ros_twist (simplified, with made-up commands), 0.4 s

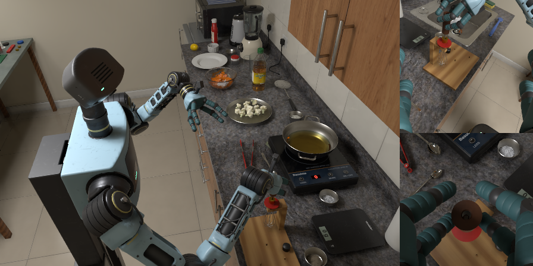R 575 -58 267, 51 51 -70, 71 -71 0, 17, tips 19 -17 131, 19 17 131, -19 18 131, -19 -17 131. L 396 169 396, 39 -84 -37, -85 -49 22, 112, tips 19 66 131, 19 -66 131, -19 -66 131, -19 66 131. Base. Camera 250 -749 1082, 9 78 -62, 99 -16 -6

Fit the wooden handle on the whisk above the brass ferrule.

right_twist: {linear: {x: 0.000, y: 0.001, z: -0.041}, angular: {x: 0.00, y: 0.00, z: 0.00}}
right_gripper: {position: 0.017}
right_thumb: {thumb_x: 0.000, thumb_y: 0.000, thumb_z: 0.000}
right_index: {index_x: 0.000, index_y: 0.000, index_z: 0.000}
right_middle: {middle_x: 0.000, middle_y: 0.000, middle_z: 0.000}
right_ring: {ring_x: 0.000, ring_y: 0.000, ring_z: 0.000}
left_twist: {linear: {x: 0.000, y: 0.000, z: 0.000}, angular: {x: 0.00, y: 0.00, z: 0.00}}
left_gripper: {position: 0.112}
left_thumb: {thumb_x: 0.000, thumb_y: 0.000, thumb_z: 0.000}
left_index: {index_x: 0.000, index_y: 0.000, index_z: 0.000}
left_middle: {middle_x: 0.000, middle_y: 0.000, middle_z: 0.000}
left_ring: {ring_x: 0.000, ring_y: 0.000, ring_z: 0.000}
cmd_vel: {linear: {x: 0.000, y: 0.000}, angular: {z: 0.000}}
